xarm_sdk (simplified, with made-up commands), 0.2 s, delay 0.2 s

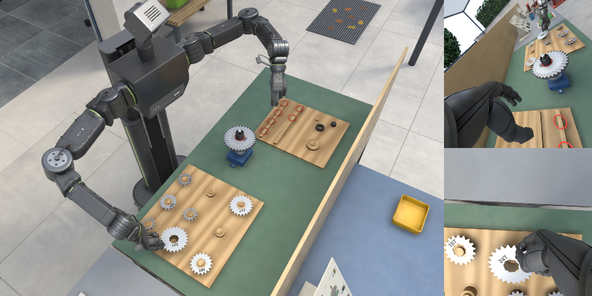R 518 -397 64, 46 77 -44, -23 -38 -90, 0, tips 17 55 93, 17 61 106, 3 63 105, -8 27 57, -17 28 51. L 454 295 212, 0 0 -100, -66 75 0, 49, tips 13 -8 104, 20 -70 106, 5 -70 105, -9 -33 56, -18 -33 50. Base. Camera 1067 -626 1259, -45 44 -78, 74 67 -4
right.set_servo_cartesian([517.9, -396.6, 64.5, -116.3, -0.1, -31.2])
right.set_gripper_position(0)
right.move_thumb(17.3, 54.9, 92.9)
right.move_index(17.3, 61.3, 105.9)
right.move_middle(3.1, 63.0, 105.4)
right.move_ring(-8.0, 27.3, 56.7)
right.move_little(-16.8, 28.5, 51.5)
left.set_servo_cartesian([454.3, 295.4, 212.1, -179.9, -0.1, -138.5])
left.set_gripper_position(520)
left.move_thumb(12.5, -8.1, 104.4)
left.move_index(19.9, -70.3, 105.8)
left.move_middle(5.0, -69.8, 104.8)
left.move_ring(-8.6, -33.4, 55.6)
left.move_little(-18.4, -33.2, 50.2)
base.move(0.0, 0.0, 0.0)

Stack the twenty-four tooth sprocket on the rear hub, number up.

right.set_servo_cartesian([518.0, -397.1, 75.6, -115.8, 0.3, -31.1])
right.move_thumb(17.8, 58.6, 90.4)
right.move_index(17.1, 54.1, 104.7)
right.move_middle(3.2, 61.8, 105.1)
right.move_ring(-7.8, 27.0, 57.4)
right.move_little(-15.6, 28.4, 51.8)
left.set_servo_cartesian([454.3, 295.6, 212.0, -179.9, -0.1, -138.5])
left.set_gripper_position(522)
left.move_thumb(12.6, -8.1, 104.4)
left.move_index(19.8, -70.5, 105.9)
left.move_middle(5.0, -69.9, 104.9)
left.move_ring(-8.7, -33.4, 55.6)
left.move_little(-18.2, -33.2, 50.3)
